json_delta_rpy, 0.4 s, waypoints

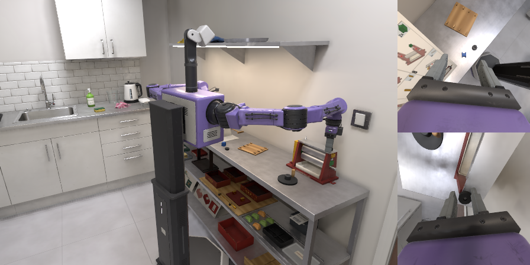R 510 -516 187, 0 0 -100, 94 34 1, 34. L 425 232 233, 21 -54 -82, -93 -36 0, 72. Base. Camera -703 -1052 691, 57 75 -33, 79 -61 -2

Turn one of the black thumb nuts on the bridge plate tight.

{"right": {"position": {"x": 11.3, "y": -2.3, "z": -1.2}, "rotation": {"roll": -0.1, "pitch": 0.2, "yaw": -0.3}, "grip": 0.35}, "left": {"position": {"x": -1.1, "y": -0.5, "z": 0.7}, "rotation": {"roll": 0.1, "pitch": -0.1, "yaw": 0.0}}, "base": {"forward": -0.1, "left": 0.0, "turn_left": -0.1}}
